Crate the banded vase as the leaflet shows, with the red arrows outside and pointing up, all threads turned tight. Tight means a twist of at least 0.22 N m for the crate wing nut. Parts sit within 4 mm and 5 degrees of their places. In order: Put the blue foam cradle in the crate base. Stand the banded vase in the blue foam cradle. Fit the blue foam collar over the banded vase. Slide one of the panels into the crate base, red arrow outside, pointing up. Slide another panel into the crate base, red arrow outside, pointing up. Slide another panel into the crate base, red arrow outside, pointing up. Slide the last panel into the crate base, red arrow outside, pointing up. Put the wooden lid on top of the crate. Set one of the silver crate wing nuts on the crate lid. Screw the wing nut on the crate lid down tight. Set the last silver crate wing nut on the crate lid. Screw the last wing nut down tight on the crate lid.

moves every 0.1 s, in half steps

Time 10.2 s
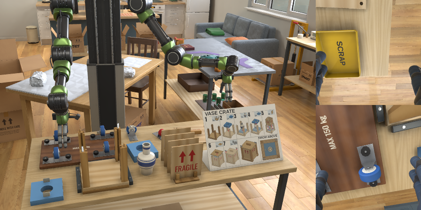C524 R387701603500600500515500401126t500425646i512574647m488574647e374615666 L604688724500600500484500599126t500575645i512426647m488426647e525630736

R498498504 L497498502
Rt500498499i500503499m500503499
Rt500490495i500510495m500510495
Rt500480488i500520488m500520488
Rt500476483i500525484m500525484
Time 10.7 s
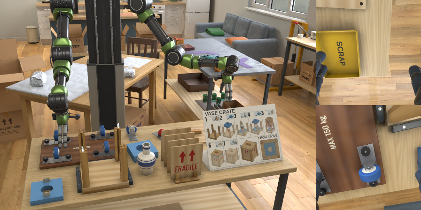C524 R387702603500600500515500401126t500417641i512582643m488582643e374615666 L604689724500600500484500599126t500575645i512426647m488426647e525630736

Rt500480485i500521485m500521485
Ri500512491m500512491
hold
hold
R498496501498502501500t500501501i500499500m500499500 Lt500499500i500501500m500501500
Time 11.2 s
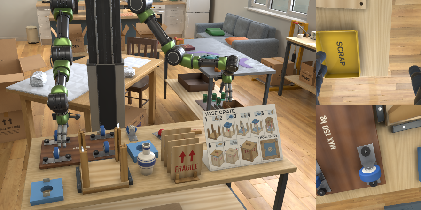C524 R387702603500600500515500401126t500397627i512602629m488602629e374615666 L603689724500600500484500599126t500575645i512426647m488426647e525630736

R495484484493508504500t500510507i500490506m500490506 Lt500491500i500509500m500509500
R495468464485516511500t500513509i500487508m500487508 Lt500488500i500512500m500512500
R493442437476528519500t500512508i500487508m500487508 Lt500489500i500511500m500511500
R494420418469538525500t500511507i500490507m500490507 Lt500489500i500511500m500511500
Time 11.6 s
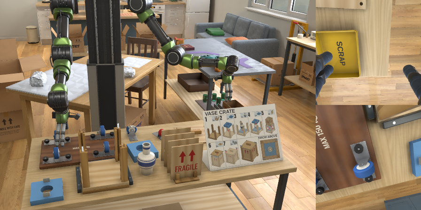C524 R386698598495600494508495400126t500408635i512590636m488590636e375614665 L603688724500600500484500599110t500564646i512437647m488437647e525630736

R495398408465546527500t500506503i500494503m500494503 Lt500489500i500511500m500511500
R496384407462552527500t500502502i500498502m500498502 Lt500489500i500511500m500511500
R501372411460554523500t500503502i500496502m500496502 Lt500489500i500511500m500511500
R506366420460556519500t500513506i500489505m500489505 Lt500489500i500511500m500511500
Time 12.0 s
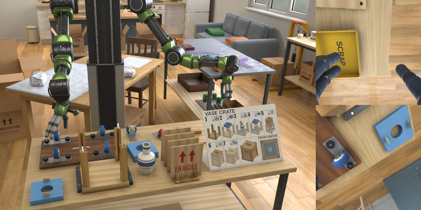C524 R386683584479596480487477404126t500413638i512585640m488585640e378609661 L604689724500600500484500599088t500553646i512448647m488448647e525630736

R512360430461556516500t500501500i500499500m500499500 Lt500489500i500511500m500511500
R517356441462558511500t500507504i500494503m500494503 Lt500497500i500503500m500503500
R524352451465558507500t500497500i500502500m500502500 Lt500487498i500510499m500510499
R533352462464558502500t500496499i500504499m500504499 Lt500498500i500501500m500501500
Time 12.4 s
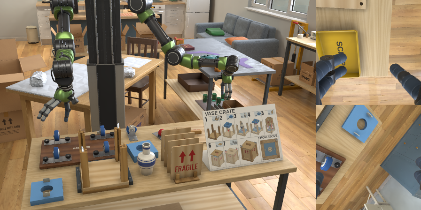C524 R388658571461587469458453422126t500420642i512579643m488579643e381604659 L604689724500600500484500599067t500543646i512458647m488458647e524630736

R545352474465558495500 Lt500488498i500510499m500510499
R557356487464556491500 Lt500503500i500499500m500499500
R575368509467552483500
R592388530471546478500 Lt500505501
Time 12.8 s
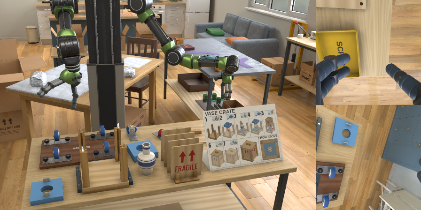C524 R396637567454582466438443445126t500415640i512584641m488584641e386600658 L604689724500600500484500599056t500537645i512463646m488463646e524630736

R605428557479536473500
R610472577486524471500
R608520589490514471500
R600554592493506472500
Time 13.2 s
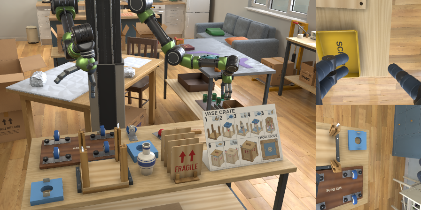C524 R413626576460585465422448466126t500415640i512584641m488584641e392607665 L604689724500600500484500599063t500540646i512461646m488461646e524630736

R596580585491502468500
R595592579487502466500
R588602578486502464500
R579606583486504464500
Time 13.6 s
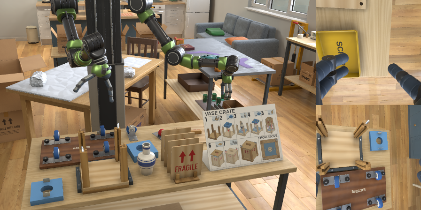C524 R431641591476588460412463471126t500415640i512584641m488584641e392621678 L603689724500600500484500599063t500540646i512461646m488461646e524630736

R567608590490504467500
R555610598493506469500
R540610604497508472500
R530608610501508474500
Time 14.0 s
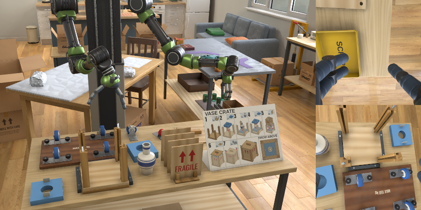C524 R441656604489589456406476474126t500415640i512584641m488584641e388635695 L604689724500600500484500599063t500540646i512461646m488461646e524630736

R520606616505510476500
R510604619508510479500
R499600624512512481500
R491596626514512485500
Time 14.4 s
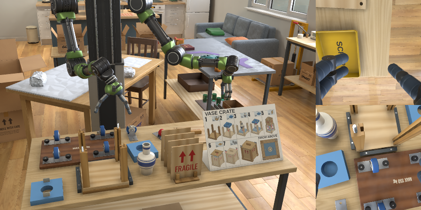C524 R445676624499592460403490480126t500415640i512584641m488584641e379644712 L603689724500600500484500599063t500540646i512461646m488461646e524630736

R480592628518512487500
R474588629519512489500
R468582628521514492500
R465574622520512495500
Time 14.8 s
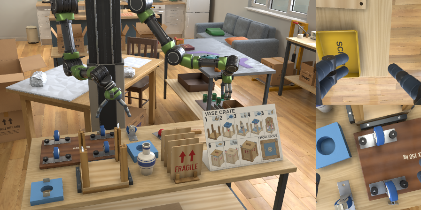C524 R442689642502595468401497486126t500415640i512584641m488584641e369649727 L604688724500600500484500599063t500540646i512461646m488461646e525630736

R466560604520510498500
R470544580515508498500
R480526549 L498498501
hold
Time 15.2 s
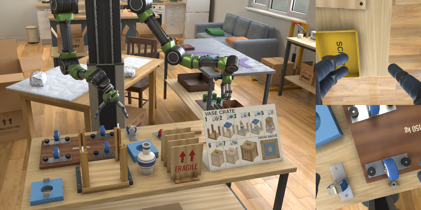C524 R437699659502597477400500491126t500415640i512584641m488584641e362650736 L603688725500600500484500599063t500540646i512461646m488461646e525630736

R494504510503502501500
R498500504
hold
hold
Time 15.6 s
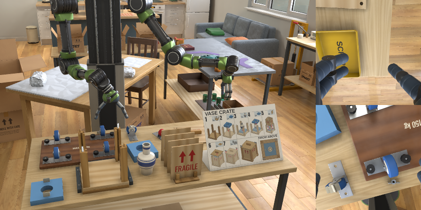C524 R436700660501598479400500492126t500415640i512584641m488584641e362650737 L604689724500600500484500599063t500540646i512461646m488461646e525630736

hold
hold
R495498503 L495496503
L495494503
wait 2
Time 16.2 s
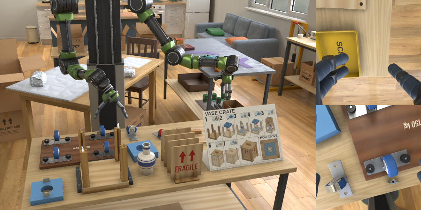C524 R436700661501598479400500492126t500415640i512584641m488584641e362650737 L603688725500600500484500599063t500540646i512461646m488461646e524630736

L498498504
hold
hold
B502500502
B509500509
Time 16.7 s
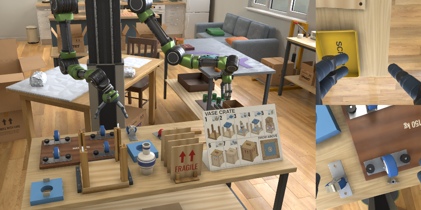C524 R436699660501598479400500492126t500415640i512584641m488584641e362650737 L603688725500600500484500599063t500540646i512461646m488461646e524630736

B520500520
B532500532
B542501541
B549501547
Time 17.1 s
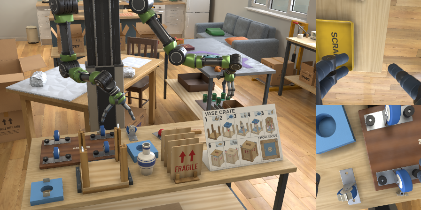C524 R449699650504598479402500482126t500415640i512584641m488584641e367650720 L609688731500600500474500597063t500540646i512461646m488461646e529630733

B553501550
B552501551
B549502548
L495496508 B542502542
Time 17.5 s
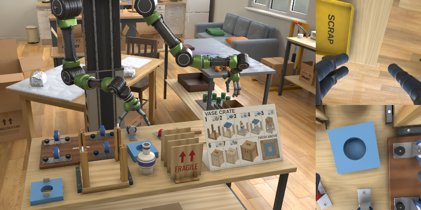C524 R469700635506598480405500469126t500415640i512584641m488584641e378650692 L616688736500600500462499592063t500540646i512461646m488461646e537630729

B533501533
B522500523
B511500511
hold
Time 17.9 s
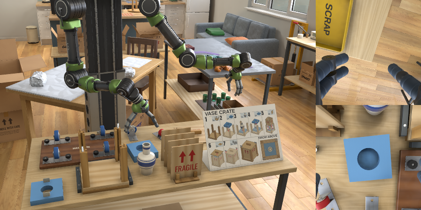C524 R480700629507598481407500463126t500415640i512584641m488584641e385650680 L620688741500600500455500589063t500540646i512461646m488461646e541631729

hold
hold
hold
hold
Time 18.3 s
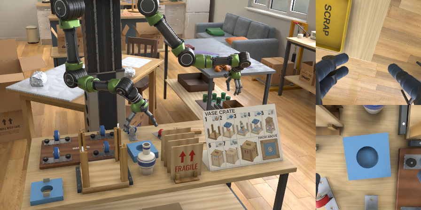C524 R479699631508598480407500463126t500415640i512584641m488584641e385650680 L619688742500600500455500589063t500540646i512461646m488461646e541630728

hold
hold
hold
hold
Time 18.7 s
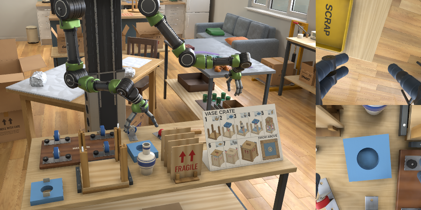C524 R480700630508598481407500463126t500415640i512584641m488584641e386650680 L620688741500600500455500589063t500540646i512461646m488461646e541630728

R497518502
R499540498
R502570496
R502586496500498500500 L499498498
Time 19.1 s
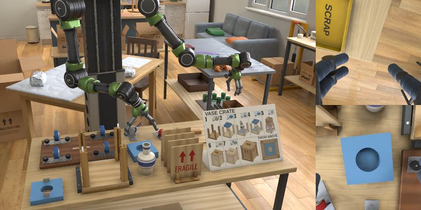C524 R480707629507598481407500463126t500415640i512584641m488584641e386650680 L620688742500600500455500589063t500540646i512461646m488461646e541630728

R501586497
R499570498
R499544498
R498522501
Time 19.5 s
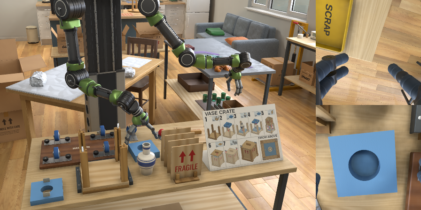C524 R480718629507598481408499462126t500415640i512584641m488584641e387650679 L620688741500600500455500589063t500540646i512461646m488461646e541630728

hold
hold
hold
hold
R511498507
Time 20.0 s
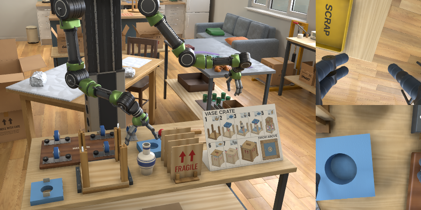C524 R481718629508598481408500462126t500415640i512584641m488584641e387650679 L620688741500600500455500589063t500540646i512461646m488461646e541630728

R529498513
R550500522
R563500528
R560500527
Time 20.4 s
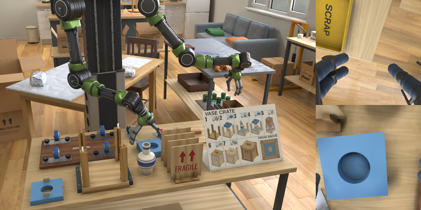C524 R488718632507598481408499462126t500415640i512584641m488584641e391650677 L620688741500600500455500589063t500540646i512461646m488461646e541630728

R551498523
R531498517
hold
hold
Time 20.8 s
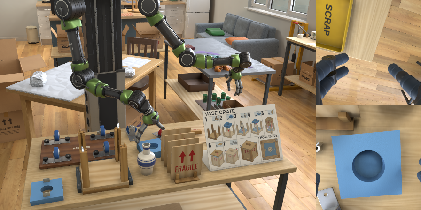C524 R494718635507598481408499462126t500415640i512584641m488584641e396649675 L620688741500600500455500589063t500540646i512461646m488461646e541630728

hold
hold
hold
R497520499
R497542499501502497500
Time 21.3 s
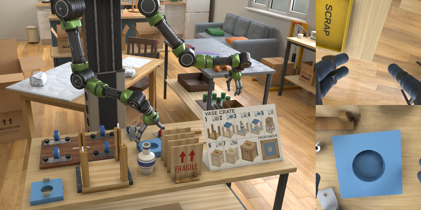C524 R494719635508598481408500462126t500415640i512584641m488584641e396649675 L620688741500600500455500589063t500540646i512461646m488461646e541630728

R497556499
R497556499
R498548501
R498538501
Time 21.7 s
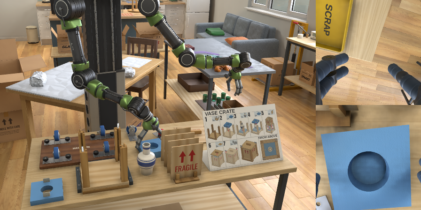C524 R494728635508598481407501463126t500415640i512584641m488584641e398649674 L620688741500600500455500589063t500540646i512461646m488461646e541630728

R498524501
hold
hold
hold
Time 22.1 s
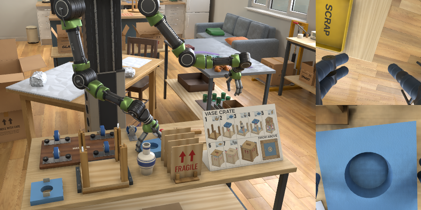C524 R494731635508598481407501463126t500415640i512584641m488584641e399649674 L620688741500600500455500589063t500540646i512461646m488461646e541630728

hold
Rt500507504i500494504m500494504
hold
Ri500493504m500493504
Rt500505503i500492503m500492503
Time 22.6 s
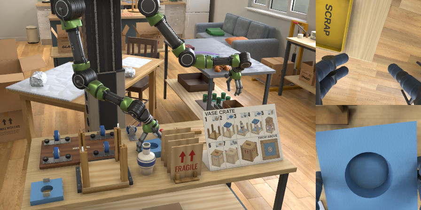C524 R494731635508598481407501463126t500421643i512578645m488579644e399649674 L620688741500600500455500589063t500540646i512461646m488461646e541630728

Rt500501500i500492502m500497501
Ri500499501
Rt500505502i500499501m500498501
Rt500508504i500499501m500496502
Ri500496502
hold
Rt500504502m500495502
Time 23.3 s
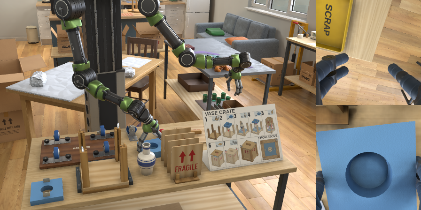C524 R494731635509598481407501463126t500424645i512575646m488575646e399649674 L620688741500600500455500589063t500540646i512461646m488461646e541630728

Ri500496501
hold
Rt500506502i500495502m500495502
R498498501t500507503m500494502
R498486501
R498468501
R497436499
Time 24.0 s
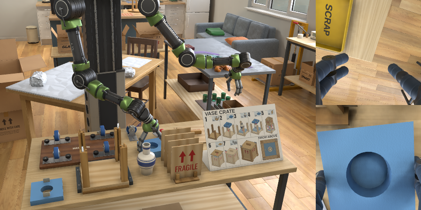C524 R494729635509598481407501463126t500426646i512573647m488573646e398649674 L620688741500600500455500589063t500540646i512461646m488461646e541630728

R496404500i500495501
R495374499
R494354497500502500500
R492342495498504501500
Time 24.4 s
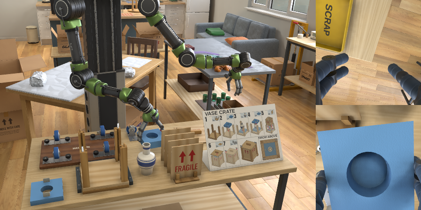C524 R494715635509598481407501463126t500426646i512571647m488572647e395649676 L620688741500600500455500589063t500540646i512461646m488461646e541630728

R492336495
R489336493501504502500
R483338487501504502500
R468348470501504502500
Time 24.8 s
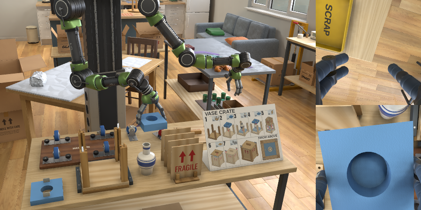C524 R493686633508598481406501465126t500427647i512571647m488572647e395649675 L620688741500600500455500589063t500540646i512461646m488461646e541630728

R447364450500504500500
R423396425500504500500
R405428405500506500500
R394460391
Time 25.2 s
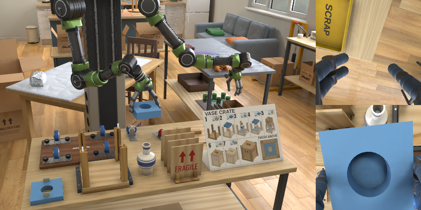C524 R483667623508598481406501467126t500428647i512570647m488571647e397649672 L620688741500600500455500589063t500540646i512461646m488461646e541630728

R388480385499504503500i500497501m500496501
R387492383499504503500
R384496382498504501500
R384500382498504501500
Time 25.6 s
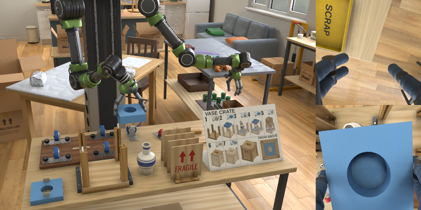C524 R465665604507598481405501469125t500428647i512570648m488570647e395649668 L620688741500600500455500589063t500540646i512461646m488461646e541630728

R384500382498504501500
R385504384
R387514388500504500500
R402546404
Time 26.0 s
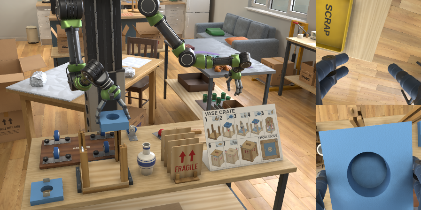C524 R448665585507598480404501471124t500428647i512569648m488570647e394647661 L620688741500600500455500589063t500540646i512461646m488461646e541630728

R423580425498504501500
R452618454
R475640477
R489656493
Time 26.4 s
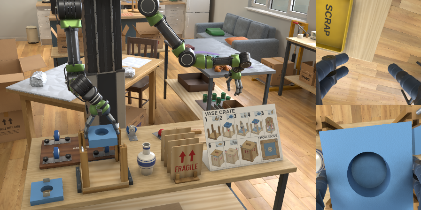C524 R438681574506598480404500472124t500428647i512569648m488570647e391647660 L620688741500600500455500589063t500540646i512461646m488461646e541630728

R494660501
R495660503500500500500
R497652502i500497501
R497628502
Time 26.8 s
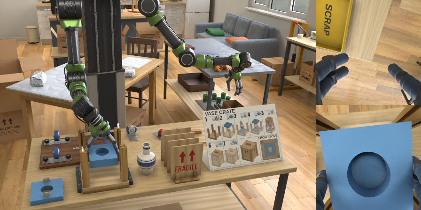C524 R438707574506598480404500472124t500428647i512569648m488569647e391648662 L620688742500600500455500589063t500540646i512461646m488461646e541630728

R497598502
R497558502
R498528504
hold
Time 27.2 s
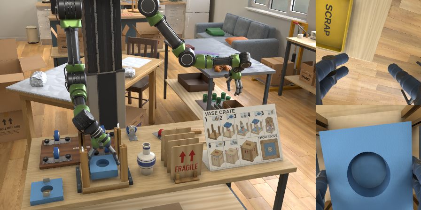C524 R438720574506598480404500472124t500428647i512569648m488569647e391648661 L620688741500600500455500589063t500540646i512461646m488461646e541630728

hold
hold
hold
R497510499501500497500
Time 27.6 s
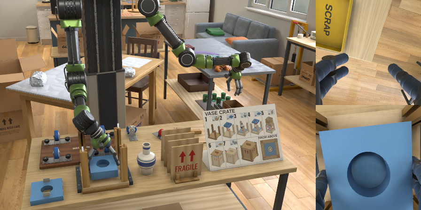C524 R438720574506598480404500472124t500428647i512569648m488569647e391648661 L620688741500600500455500589063t500540646i512461646m488461646e541630728

R499518498
R499518498502500496500
R498512501
hold
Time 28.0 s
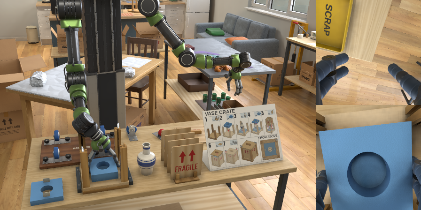C524 R438723574507598481404502472124t500428647i512569648m488569647e391647660 L620688741500600500455500589063t500540646i512461646m488461646e541630728

hold
hold
Rt500501500i500499500m500499500 L485488486500510496500
R498500501t500499500i500500501m500500501 L469480467500520493500
Rt500498499i500502500m500502500 L441474439503536489500
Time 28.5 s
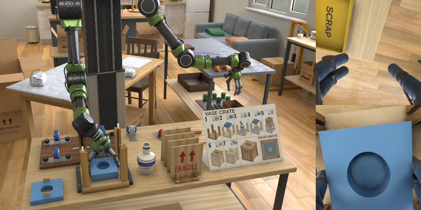C524 R438723574508598481404502472124t500428647i512569648m488569647e391647660 L618687740501600500459501591063t500540646i512461646m488461646e538632727

Rt500497499i500503500m500503500 L418472416502548487500
Rt500496498i500504499m500504499 L401478396502554492500
R497496499t500491495i500509495m500509495 L394484386502556496500
R498486501t500488492i500511494m500511494 L393492382502558503500
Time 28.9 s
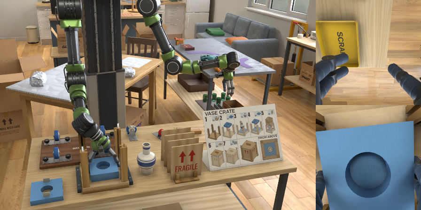C524 R438723574508598481404502472126t500424645i512573647m488573647e391647660 L607684727507600500482501598063t500540646i512461646m488461646e520642723

R498470501t500492494i500510494 L393496382501558506500
R499450503t500496497 L392498380502558508500
R497432502 L392500380501560509500
R491416496500504500500 L391500381501562509500
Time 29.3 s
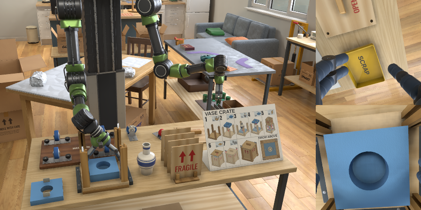C524 R438718574508598481404502472126t500415639i512583641m488583641e391648661 L590683707504600500514499599063t500540646i512461646m488461646e506647720

R484406489503508498500 L391500381500564507500
R471404475509518495500 L390498379500568504500
R462408462515524494500 L391498378499572503500
R455410455520530491500 L391498378499574503500
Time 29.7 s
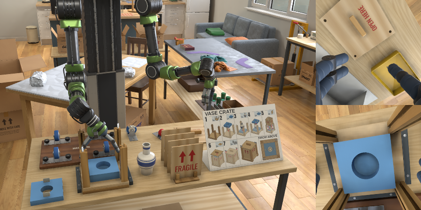C524 R436703572508598483403504478126t500415639i512584641m488583641e390647660 L573683687501600501548499588063t500540646i512461646m488461646e495649721

R455408455523532489500 L391500378499576503500
R461402461528532488500 L391500378498576501500
R465398465531530486500 L392500380498576501500
R469396472538532485500 L392498380498576501500
